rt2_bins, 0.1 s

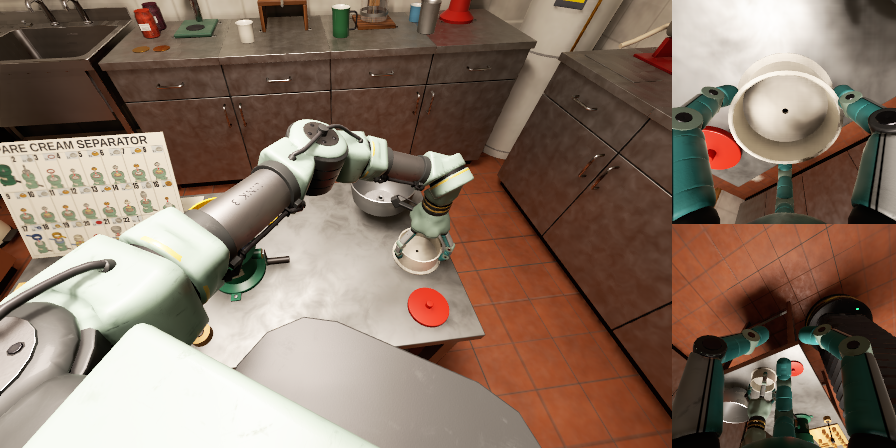R 501 -402 1069, 0 0 -100, -89 45 0, 37, tips 0 -27 147, 23 13 146, -23 13 146. L 573 2 810, 1 0 -100, 94 33 1, 105, tips 0 63 147, 52 -28 147, -52 -28 147. Base. Head 24 50. Camera 97 28 1411, 58 26 -77, 40 -92 0

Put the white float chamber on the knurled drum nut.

0 128 128 128 128 128 128 188 128 128 128 128 128 128 128 128 128 128 128 131 128 128 128 93 128 128 128 128 128 128 128 128 128 128 128 128 128 128
